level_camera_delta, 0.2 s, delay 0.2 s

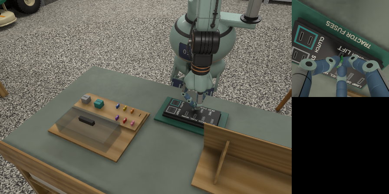R 161 548 593, -1 100 -1, 89 1 -46, 0, tips 0 -8 144, 5 6 144, -5 6 144. Base. Camera 1354, -2 65 76, 100 4 0

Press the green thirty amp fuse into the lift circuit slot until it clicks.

R500513501500500500554t500536468i461475448m539475449 B500500500
